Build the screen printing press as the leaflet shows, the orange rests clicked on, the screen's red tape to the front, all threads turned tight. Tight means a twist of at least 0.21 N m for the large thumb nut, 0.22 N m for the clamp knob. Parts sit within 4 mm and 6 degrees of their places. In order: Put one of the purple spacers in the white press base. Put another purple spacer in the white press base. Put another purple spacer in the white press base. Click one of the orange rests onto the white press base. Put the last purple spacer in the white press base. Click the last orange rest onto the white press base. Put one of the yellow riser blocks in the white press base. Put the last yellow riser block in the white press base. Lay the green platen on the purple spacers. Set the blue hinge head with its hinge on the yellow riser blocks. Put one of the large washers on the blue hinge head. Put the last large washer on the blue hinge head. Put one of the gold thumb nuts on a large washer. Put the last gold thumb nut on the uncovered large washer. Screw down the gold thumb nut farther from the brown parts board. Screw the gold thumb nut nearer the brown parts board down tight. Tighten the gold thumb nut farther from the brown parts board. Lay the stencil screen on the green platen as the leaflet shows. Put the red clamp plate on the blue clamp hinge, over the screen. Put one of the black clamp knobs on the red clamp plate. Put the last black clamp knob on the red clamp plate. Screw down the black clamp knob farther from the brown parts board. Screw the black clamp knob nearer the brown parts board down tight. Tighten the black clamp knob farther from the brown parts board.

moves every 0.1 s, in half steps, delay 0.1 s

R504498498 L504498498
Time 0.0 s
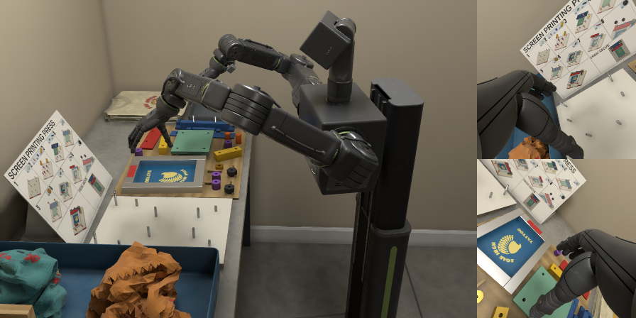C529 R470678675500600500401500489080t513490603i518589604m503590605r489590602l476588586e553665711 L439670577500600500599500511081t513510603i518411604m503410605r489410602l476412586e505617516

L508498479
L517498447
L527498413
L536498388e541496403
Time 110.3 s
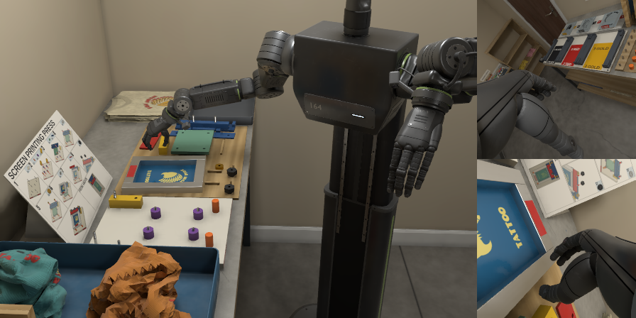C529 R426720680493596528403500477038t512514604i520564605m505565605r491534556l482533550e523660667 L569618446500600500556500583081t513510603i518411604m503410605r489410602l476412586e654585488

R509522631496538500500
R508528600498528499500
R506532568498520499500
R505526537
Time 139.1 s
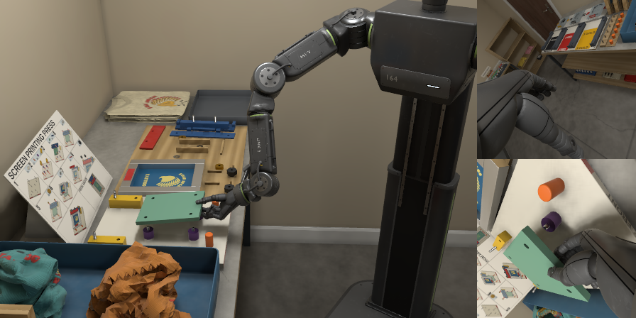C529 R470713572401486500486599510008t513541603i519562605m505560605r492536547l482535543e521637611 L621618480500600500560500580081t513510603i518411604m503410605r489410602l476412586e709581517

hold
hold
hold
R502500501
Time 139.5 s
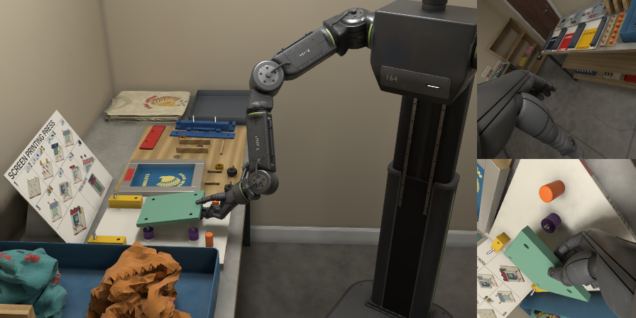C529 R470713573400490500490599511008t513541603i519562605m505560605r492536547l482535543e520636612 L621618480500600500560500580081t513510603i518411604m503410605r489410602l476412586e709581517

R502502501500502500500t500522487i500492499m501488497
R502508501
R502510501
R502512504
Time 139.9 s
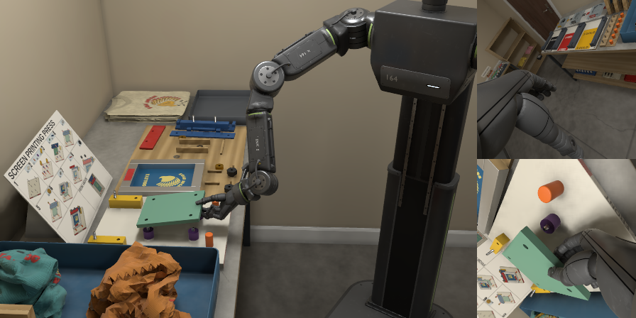C529 R470715572400491501491599512008t513541603i520562605m506561605r492536547l482535543e521637611 L621618480500600500560500580081t513510603i518411604m503410605r489410602l476412586e709581517

R502512504
R502512504
R502512501
R502512501
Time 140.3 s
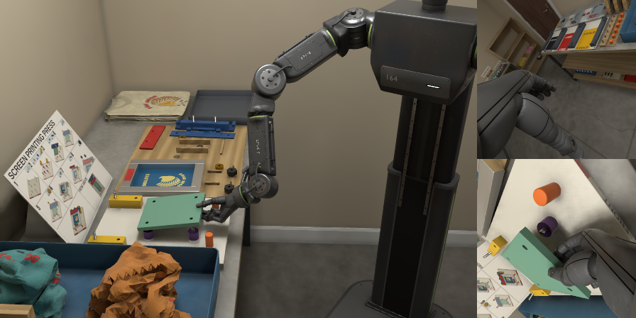C529 R470717573400491501491599512007t513541603i520562605m506561605r492536547l482535543e521639611 L621618480500600500560500580081t513510603i518411604m503410605r489410602l476412586e709581517

R502512501
R501510503500500493500e502514508
R501508503499502483500e495504516
R501506503500504474500
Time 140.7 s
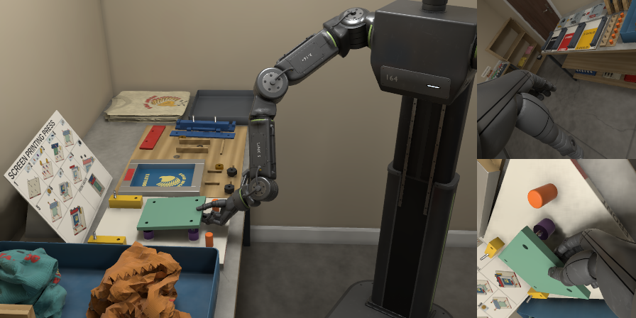C529 R470720572400493502493599512007t513541603i520562605m506561605r492536547l482535543e522641612 L621618480500600500560500580081t513510603i518411604m503410605r489410602l476412586e709581517

R500506500500504469500
R500506500500504467500
R498508499500506467500t500519489i499490498m499487496
R497508501499506468500
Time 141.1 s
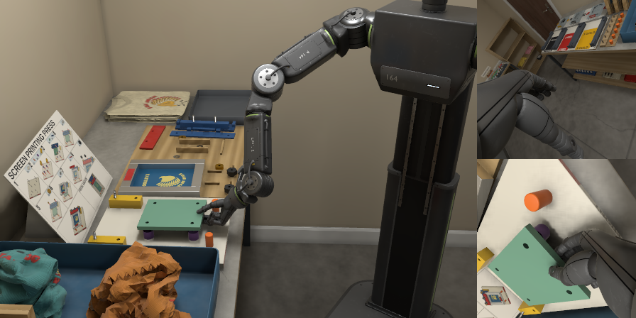C529 R470722572401512504512599511006t513543602i520563605m506561606r492536547l482535543e520639614 L621618480500600500560500580081t513510603i518411604m503410605r489410602l476412586e709581517

R498508503500506469500
R498508503499504471500
R499508502498504473500
R499504502498502480500t501516491i499488498m499485495
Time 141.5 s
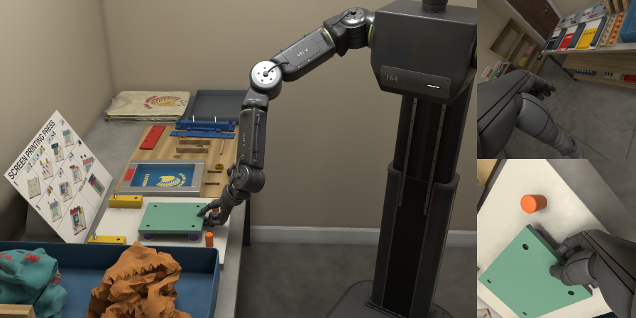C529 R469724572404527507528595511006t513544601i520564605m506562606r492536547l482535543e519638615 L621618480500600500560500580081t513510603i518411604m503410605r489410602l476412586e709581517

hold
hold
hold
hold
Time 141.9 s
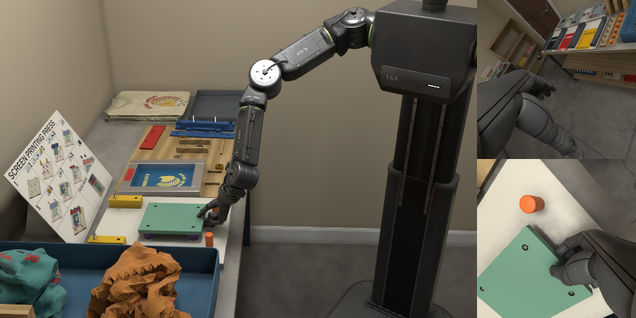C529 R469724572407535508536593510006t513544601i519564606m505561606r492536547l482535543e519638615 L621618480500600500560500580081t513510603i518411604m503410605r489410602l476412586e709581517

R501502503500502496500t500508496i500494499m500492497
R501504503500502493500t500501500i500501500m500500501
R501504503501502491500t500499500m500501500
R501506503501502491500t500499500i500502500m500502500
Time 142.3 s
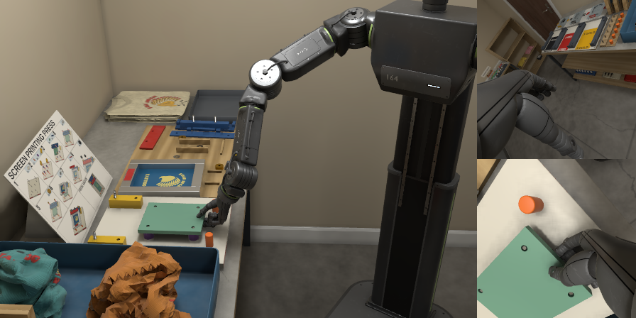C529 R469725572408538508539592510009t513541603i519565606m505562607r492536547l482535543e519638615 L621618480500600500560500580081t513510603i518411604m503410605r489410602l476412586e709581517

R501506503500502493500t500500499i500503500m500503499
R502504504500500493500t500500499i500503500m500503500
R510504504499500494500t499488500i500505500m500504499r500499503l500499503
R518502502499500494500t499480500i500502499m500501499
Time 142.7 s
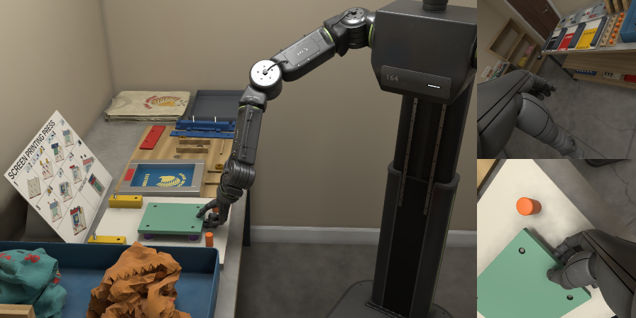C529 R470725572410542509543590509017t513537603i520567606m505565606r492536547l482535543e519638615 L621618480500600500560500580081t513510603i518411604m503410605r489410602l476412586e709581517

R528500501t499478500i500499500m500498499r500498506l500498505
R535494501t500488501i500497500m500498500r500499503l500500503
R536486499501500503500t500497501i500496500m500498500l500500502
R533476500i500496500m500497500r500500502l500500501
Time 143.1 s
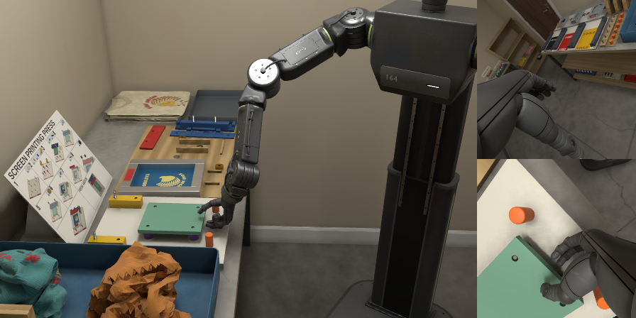C529 R475725572410543509544589509036t512517604i520566605m505564605r492534552l481534548e518637617 L621618480500600500560500580081t513510603i518411604m503410605r489410602l476412586e709581517

R523456501501500506500i500496500m500497500l500500501
R513440501i500495500
R506434502500500504500r500500502l501500501
R502440504e484462511
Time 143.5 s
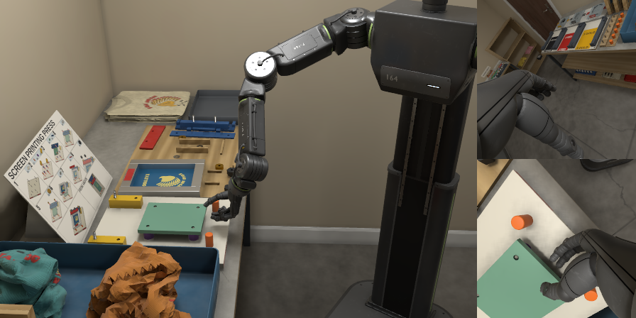C529 R478718572409541509542590510031t512518604i519561605m505561605r492534554l481534549e516633619 L621618480500600500560500580081t513510603i518411604m503410605r489410602l476412586e709581517

R501458503e490472505
Rl500499501
hold
hold
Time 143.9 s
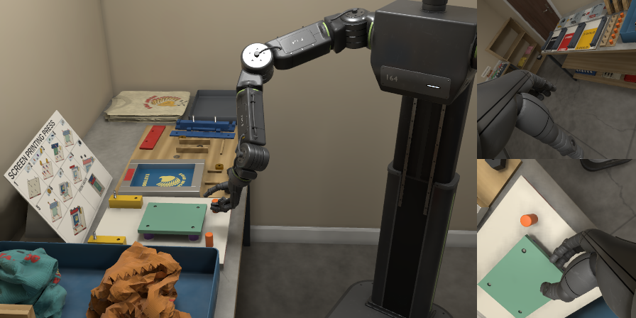C529 R478711572409541509541591509030t512518604i519560605m505561605r492534555l482533550e514628621 L621618480500600500560500580081t513510603i518411604m503410605r489410602l476412586e709581517

hold
hold
B500498497
B501491490
B502482479
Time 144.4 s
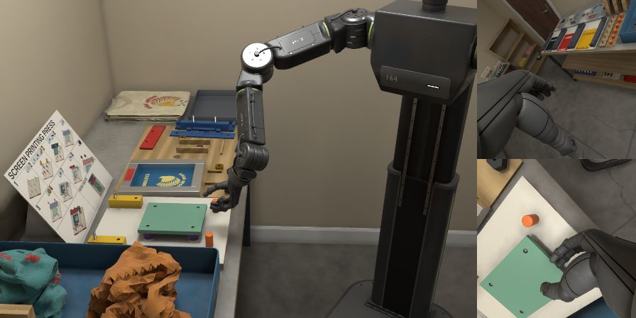C529 R477711574409540510541591509030t512518604i519560605m505561605r492534555l482532550e512628624 L619619480500600500561500579081t513510603i518411604m503410605r489410602l476412586e706581517

B503473467
B503464457
B503456448
B504450440
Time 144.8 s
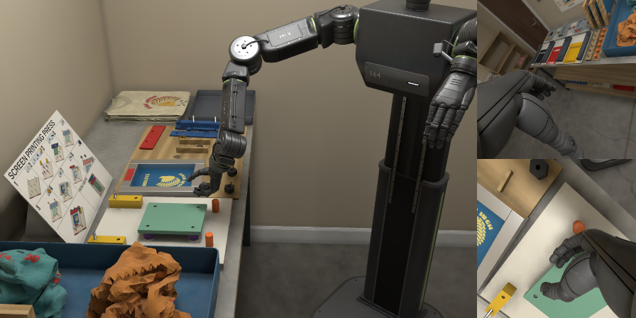C529 R459711603411540522542591504030t512518604i519560605m505561605r492534555l482532550e501628648 L587619492500600500570500571081t513510603i518411604m503410605r489410602l476412586e679580517

B504445434
B504441429
B503438426
B503437425
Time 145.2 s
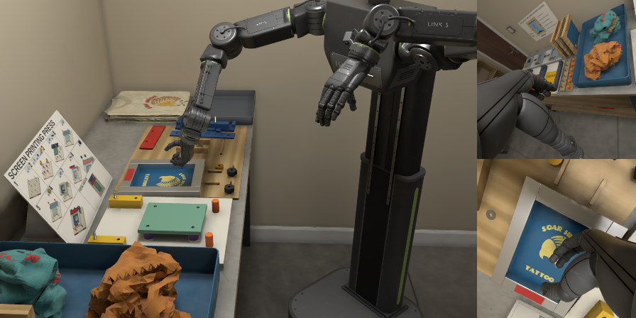C529 R438711657418540540542591495030t512518604i519560605m505561605r492534555l482532550e488628692 L540619521500600500584500555081t513510603i518411604m503410605r489410602l476412586e635581526

B503438426
B504440427
B504443431
B503447437
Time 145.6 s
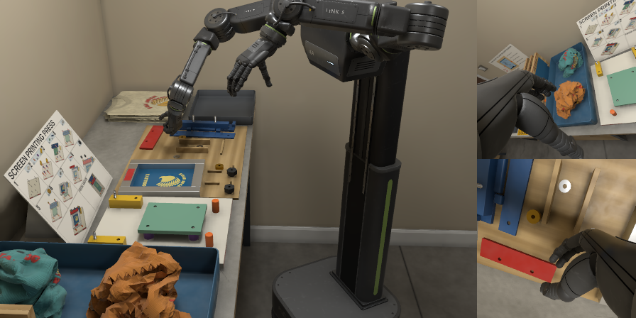C529 R428712717429541557540591485030t512518604i519560605m505561605r492534555l482532550e486627739 L498618562501600500594500535081t513510603i518411604m503410605r489410602l476412586e592581545

B503453445
B503461453
B503469462
B502478473
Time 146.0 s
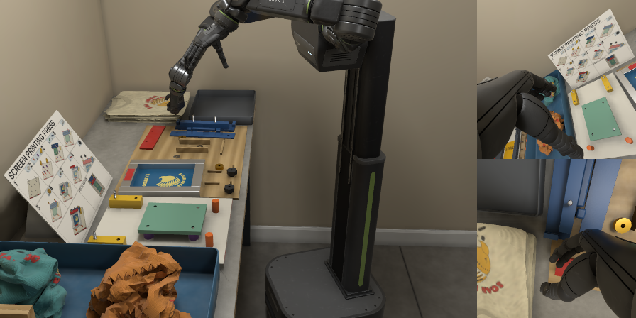C529 R430712755437541566537591480030t512518604i519560605m505561605r492534555l482532550e489627765 L477618592500600499598500522081t513510603i518411604m503410605r489410602l476412586e571581559

B501487484
hold
hold
hold
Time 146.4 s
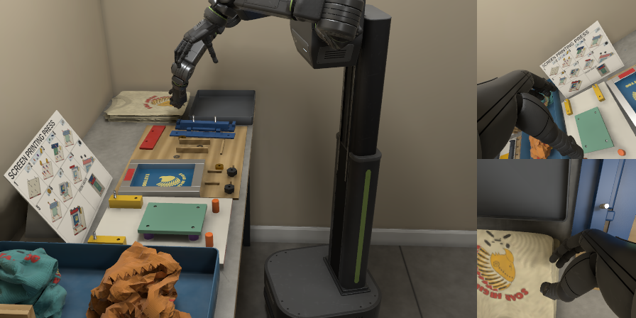C529 R431711765440541569536591478030t512518604i519560605m505561605r492534555l482532550e491628776 L472618600500600500598500518081t513510603i518411604m503410605r489410602l476412586e562581566

hold
hold
hold
hold
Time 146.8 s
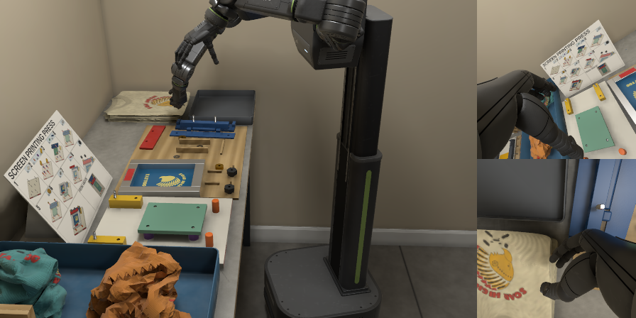C529 R431711765440541569536591478030t512518604i519560605m505561605r492534555l482532550e491628776 L472618600500600500598500518081t513510603i518411604m503410605r489410602l476412586e561581566

hold
hold
hold
hold
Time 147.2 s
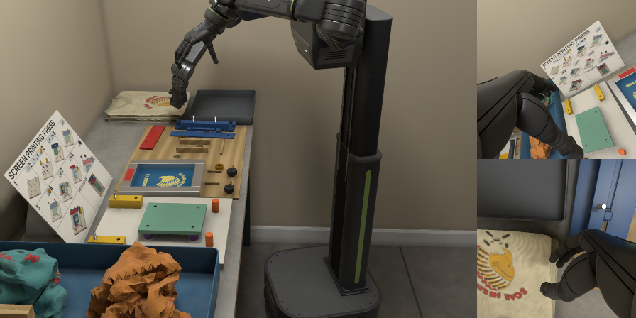C529 R431711764440540569536591479030t512518604i519560605m505561605r492534555l482532550e491628776 L472618599500600500598500518081t513510603i518411604m503410605r489410602l476412586e561581566

hold
hold
Rt500499501i500503501m500501500
Rt500492502i500511502m500506501r500499505l501500502
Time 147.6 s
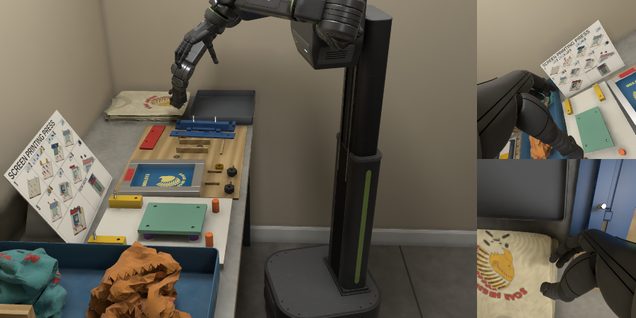C529 R431711765440540569536591478031t512517605i520561606m505561605r492534555l482532550e491628776 L472618600500600500598500518081t513510603i518411604m503410605r489410602l476412586e561581566

Rt500482501i499519501m499516501r499503526l501498514
Rt500476499i498521499m498523501r496529545l499513535
Rt500480497i498518497m498522499r498549539l494542537
Rr499548519l494553520
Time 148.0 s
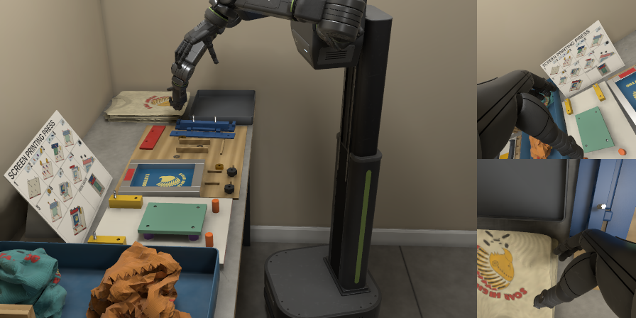C529 R431711764440540569536591479077t512494604i518585606m504584607r489559601l481546587e491628776 L472618600500600500598500518081t513510603i518411604m503410605r489410602l476412586e562581566

Rr501526502l495541500
Rr500514498l499516495
Rt500503501i500499501m500499500r500503498l500502499
R509498496489506498500t500511501i500493501m500494500r500495499l501493503
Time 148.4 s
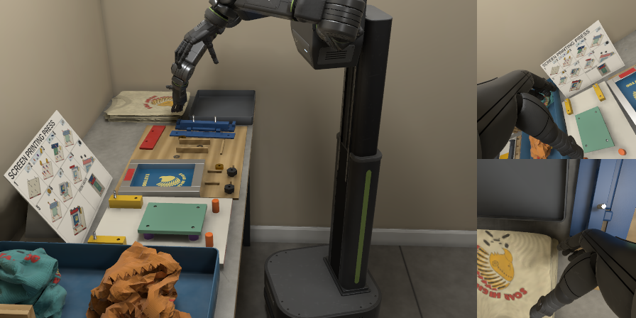C529 R431711764440540569536591479080t512490603i517589604m503589605r489588602l477583588e491628776 L472618600500600500598500518081t513510603i518411604m503410605r489410602l476412586e562581566

R521496490477514495500t500515501i500488501m500488500r500489500l500489503
R532494483461524490500t500512500i500487500m500489500r500488500l500488502
R541494476449532487500t500510500i500488500m500488500r500488500l500488500
R546494472440538486500t500512500i500488500m500488500r500488500
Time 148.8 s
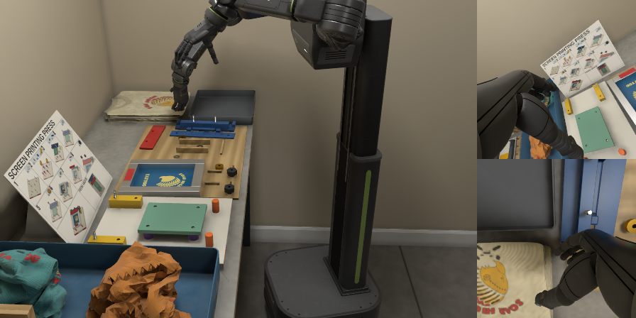C529 R436711762450556566537583457056t512506605i517573605m503576605r490573602l477567592e494626781 L472618600500600500598500518081t513510603i518411604m503410605r489410602l476412586e562581566

R549494472436540485500t500507500i500488500m500488500r500489500l500498499
R550496473434540484500t500504500i500495500m500493500r500495500l500499500
R551496476434540484500t500503500i500496500m500495500r500497500
R552496474435540483500t500504500m500496500
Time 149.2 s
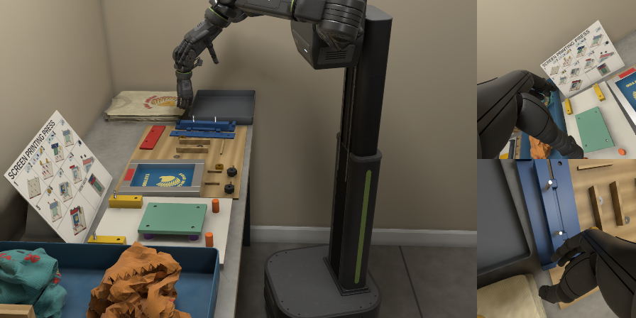C529 R445712756471582549529556422037t512514605i517563605m503564606r490564602l477564592e501626790 L472618600500600500598500518081t513510603i518411604m503410605r489410602l476412586e561581566

R551496476435542483500i500497500m500498500
R551498476434542484500t501500500i500499500m500499500
R551498476434540484500t500501500e552512540
R552502478434540484500e547512535
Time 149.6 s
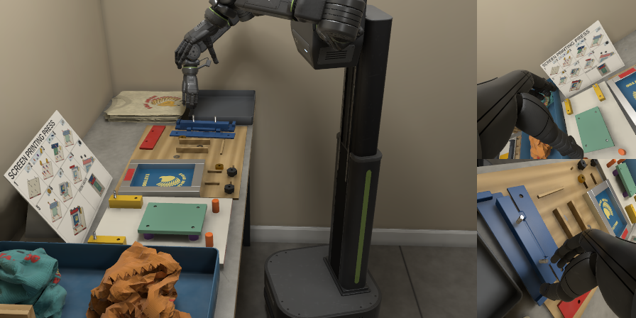C529 R454712751488598519511520403033t513516605i517561605m503562606r490563602l477563592e510628798 L472618600500600500598500518081t513510603i518411604m503410605r489410602l476412586e561581566

R550508477434540484500e550522529
R542526482445536486500e540534516
R534550488457528489500e526546500
R523564493474516493500
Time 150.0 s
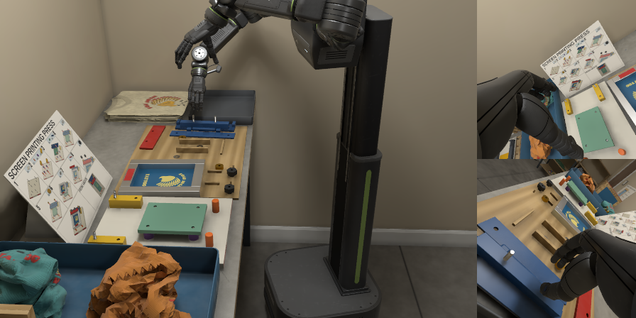C529 R462716746497599486490486401032t512517605i517561605m503562606r490563602l477563592e517633802 L472618600500600500598500518081t513510603i518411604m503410605r489410602l476412586e561581566

R513566494488508497500
R507548497
hold
R504508500
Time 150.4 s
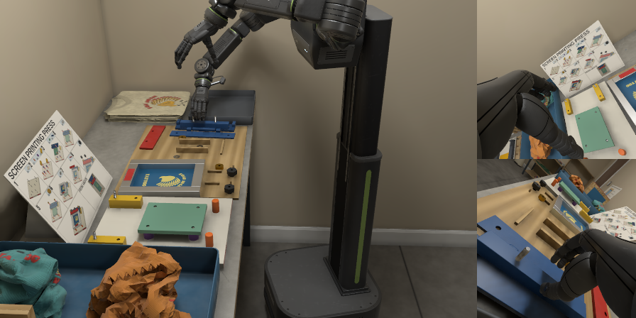C529 R463725745498598481487481403032t512517605i517561605m503562606r490563602l477563592e517638799 L472618600500600500598500518081t513510603i518411604m503410605r489410602l476412586e561581566

hold
hold
hold
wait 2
R501500498
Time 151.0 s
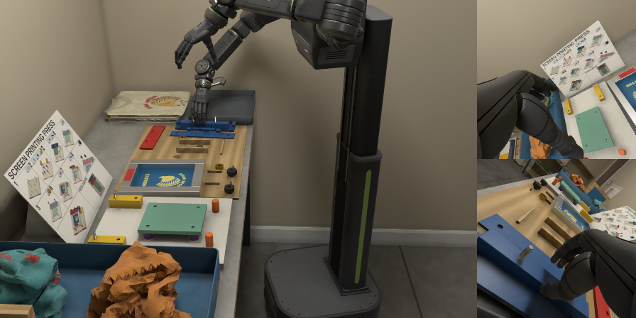C529 R464725745498598481487481403032t512517605i517561605m503562606r490563602l477563592e517639799 L472618600500600500598500518081t513510603i518411604m503410605r489410602l476412586e561581566

R499500497
hold
hold
hold
R504516500
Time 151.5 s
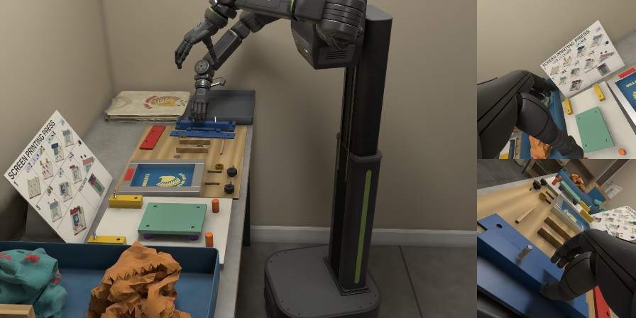C529 R463725745498598481487481403032t512517605i517561605m503562606r490563602l477563592e517639799 L472618600500600500598500518081t513510603i518411604m503410605r489410602l476412586e561581566

R507530500
R507538500
R506532502
R504520500
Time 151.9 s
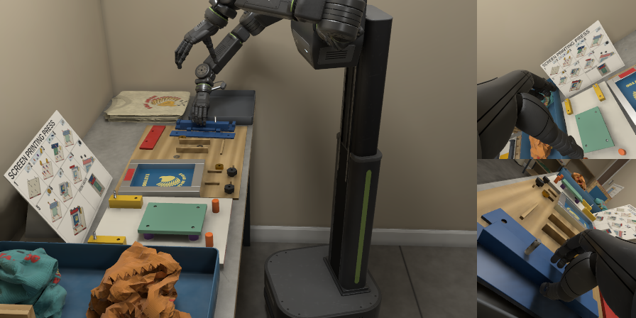C529 R464730745498598481487481403032t512517605i517561605m503562606r490563602l477563592e517642797 L472618600500600500598500518081t513510603i518411604m503410605r489410602l476412586e561581566

hold
hold
hold
R500498500t500503500i500497500m500497500r500497500l500497500
R499498502t500506500i500495500m500494500r500495500l500495500
